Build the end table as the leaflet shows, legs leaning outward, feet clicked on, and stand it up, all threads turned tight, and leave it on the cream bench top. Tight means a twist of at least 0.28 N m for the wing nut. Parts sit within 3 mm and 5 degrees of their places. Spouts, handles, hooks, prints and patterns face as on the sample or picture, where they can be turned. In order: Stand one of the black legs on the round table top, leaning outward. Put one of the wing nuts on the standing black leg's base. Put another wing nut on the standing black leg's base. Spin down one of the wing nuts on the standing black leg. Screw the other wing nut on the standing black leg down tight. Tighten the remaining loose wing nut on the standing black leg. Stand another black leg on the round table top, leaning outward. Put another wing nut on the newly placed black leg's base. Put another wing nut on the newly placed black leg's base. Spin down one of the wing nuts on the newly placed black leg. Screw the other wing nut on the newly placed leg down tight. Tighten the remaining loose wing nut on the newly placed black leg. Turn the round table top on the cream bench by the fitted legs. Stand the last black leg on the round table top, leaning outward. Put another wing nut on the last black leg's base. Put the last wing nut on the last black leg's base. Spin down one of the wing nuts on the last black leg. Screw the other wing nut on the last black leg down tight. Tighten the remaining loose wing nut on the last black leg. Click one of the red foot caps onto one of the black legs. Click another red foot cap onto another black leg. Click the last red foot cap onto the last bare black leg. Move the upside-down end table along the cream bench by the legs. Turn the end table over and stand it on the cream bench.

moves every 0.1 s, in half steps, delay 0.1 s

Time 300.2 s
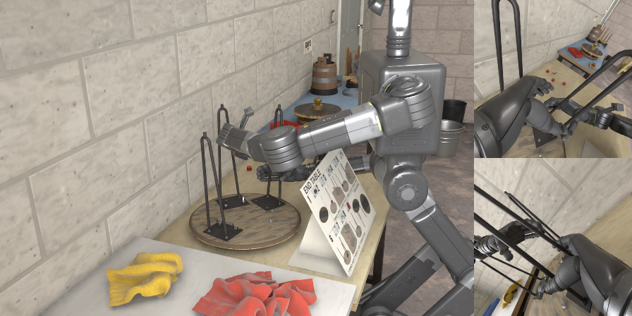C522 R522672639433496426426495567087t515496624i521598625m504598625r487598621l472599605e644655640 L514651638573561530544491411085t515503625i521403625m504403625r487403622l472402606e523608533

hold
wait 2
R505500503
R513500511
R525500524
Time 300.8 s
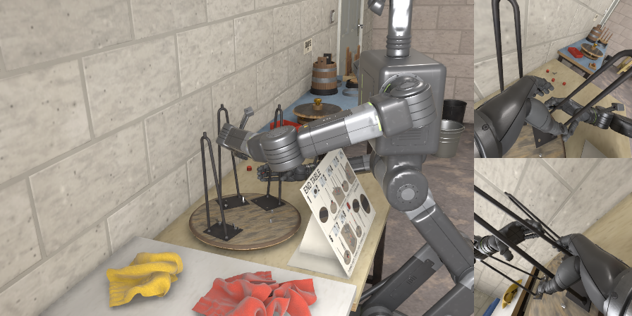C522 R524672640433496426426495567087t515496624i521598625m504598625r487598621l472599605e644655640 L514651638573561530544491411085t515503625i521403625m504403625r487403622l472402606e523608533

R535500536
R543498550
R551494565
R548486576
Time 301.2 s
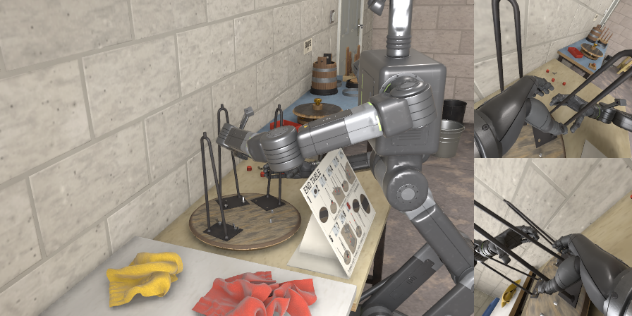C522 R531672649433497426426495567087t515496624i521598625m504598625r487598621l472599605e649652643 L514651638573561530544491411085t515503625i521403625m504403625r487403622l472402606e523608533

R537478581e524480549
R523472575e516484552
R514472565e511488547
R508480543e506492529
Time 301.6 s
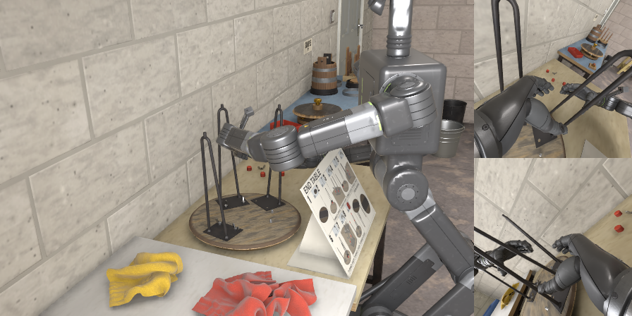C522 R536668663433497426426495567087t515496624i521598625m504598625r487598621l472599605e653649652 L514651639573561530544491411085t515503625i521403625m504403625r487403622l472402606e523608533

R503488520
hold
hold
hold
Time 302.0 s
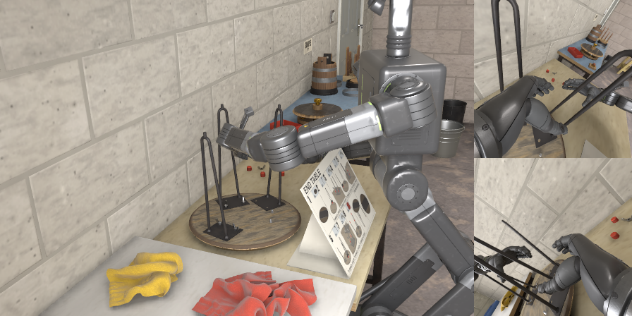C522 R537666666433496426426495567087t515496624i521598625m504598625r487598621l472599605e654648654 L514651638573561530544491411085t515503625i521403625m504403625r487403622l472402606e523608533

L509512502501500498500
L519524507
L532540512503502495500
L537544515505502495500
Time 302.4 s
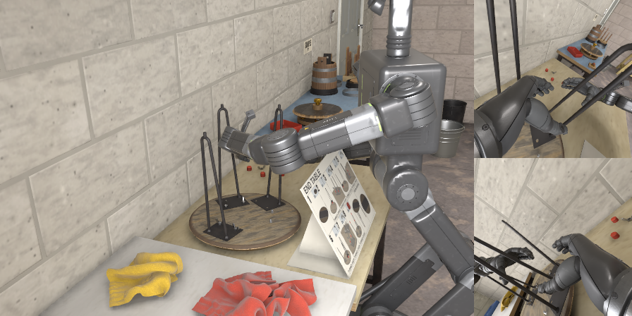C522 R537666666433496426426495567087t515496624i521598625m504598625r487598621l472599605e654648654 L518655640574560531544491411085t515503625i521403625m504403625r487403622l472402606e525611534

L544548515505502495500
L544546517
L544538517501500498500
L539532514t500499500i500503500m500502500r500502500l500499499
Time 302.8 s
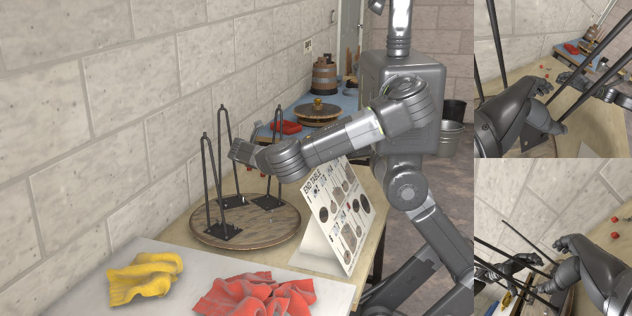C522 R537666666433496426426495567087t515496624i521598625m504598625r487598621l472599605e654648654 L526664643576557531543492410085t515503625i521403625m504403625r487403622l472402606e528618536

L530522510t500493500i500508500m500508500r500508500l500503501e506510507
L521516509t500490500i500512500m500512500r500511500l500507503e502504506
L511508503t500490500i500512500m500512500r500511500l500512504
Lt500491500i500512500m500512500r500512500l500515502
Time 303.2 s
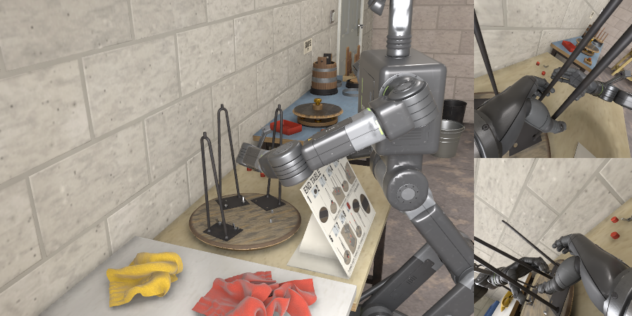C522 R537666666433496426426495567087t515496624i521598625m504598625r487598621l472599605e654648654 L531668645576557531543492410060t515492625i521417625m504417626r488415622l472412609e529620537

L499498498t500491500i500512500m500512500r500512500l500515501
Lt500491500i500512500m500512500r500512500l500499500
Lt500504500i500512500m500513500r500505500
L499498496500500500500i500513500m500513500r500498500
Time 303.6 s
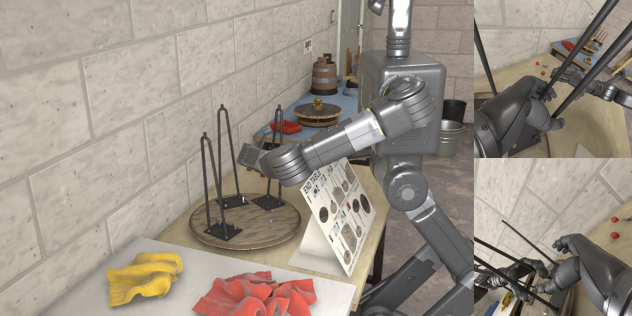C522 R537666666433496426426495567087t515496624i521598625m504598625r487598621l472599605e654648654 L531667645576557532543492410043t515491625i521433626m504433626r488424622l472413609e529620537

Lt500500499i500504500m500503500r500502499l500501500
Lt501480498i500504498m500500498r500503499
Lt503462492i499510495m501502496r500505499l500503501
Lt503465492i499512495m501504497r500504499
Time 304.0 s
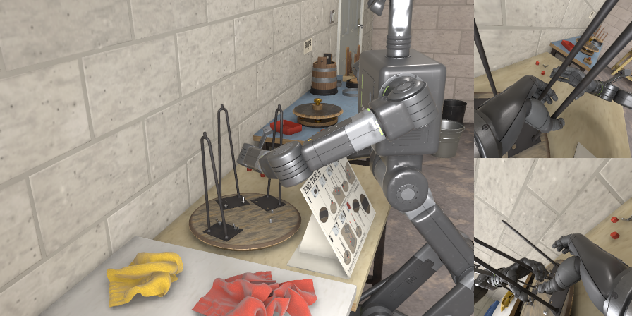C522 R537666666433496426426495567087t515496624i521598625m504598625r487598621l472599605e654648654 L531667645576557531543492410029t516482623i521438623m504437623r488424621l472413609e529620536

Lt502471493r500506499l501505501
Lt501471493i500512497m500503500r500508499
Lt502467491i500513496m500504499
Lr501508499
Lt501466490r501508498l501506501
Li500511497m500502499
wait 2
L498492501
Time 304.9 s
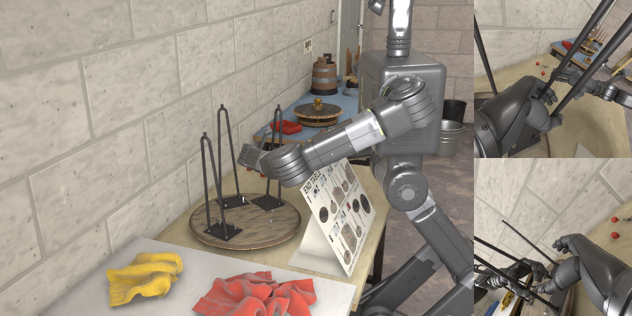C522 R537666666433496426426495567087t515496624i521598625m504598625r487598621l472599605e654648654 L531668645576557532543493410026t516481623i521440622m505440622r488426621l472413609e529620536

L500484500
L499470498
L499458496500502500500
L500452484501510502500
